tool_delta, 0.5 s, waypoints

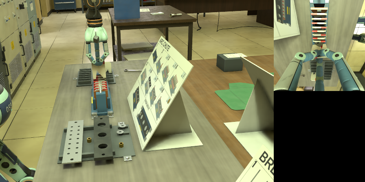R -171 365 1244, 0 100 0, -93 0 38, 0, tips 0 -7 146, 6 2 144, -9 6 147. Base. Camera 530, -1 37 93, 100 3 0

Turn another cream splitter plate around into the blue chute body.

R500499523495496509513t500517489i479489485m524485482 B500500500
